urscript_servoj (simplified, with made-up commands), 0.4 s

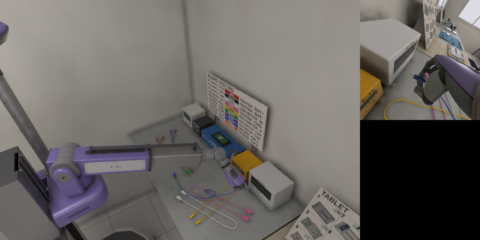R joints 19 76 223 -38 -56 95, 757 -337 84, 27 -1 -96, -4 -100 0, 0, tips 17 38 104, 20 57 105, 7 33 70, -8 29 64, -17 31 56. Torso joints 697. Base. Camera 167 -891 1098, 37 73 -57, 85 -52 -12
servoj([0.3338, 1.3220, 0.223, -0.6651, -0.9836, 1.6542])
rq_move(255)
set_thumb([0.017, 0.038, 0.104])
set_index([0.020, 0.057, 0.105])
set_middle([0.007, 0.033, 0.070])
set_ring([-0.008, 0.029, 0.064])
set_little([-0.017, 0.031, 0.056])
set_torso([0.697])
set_base([0.000, 0.000, 0.0000])

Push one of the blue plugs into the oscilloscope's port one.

servoj([0.3318, 1.2595, 0.260, -0.6938, -0.9394, 1.7047])
set_thumb([0.020, 0.059, 0.081])
set_index([0.022, 0.041, 0.095])
set_middle([0.007, 0.033, 0.069])
set_ring([-0.008, 0.029, 0.063])
set_little([-0.017, 0.031, 0.058])
set_base([0.000, 0.000, -0.0001])
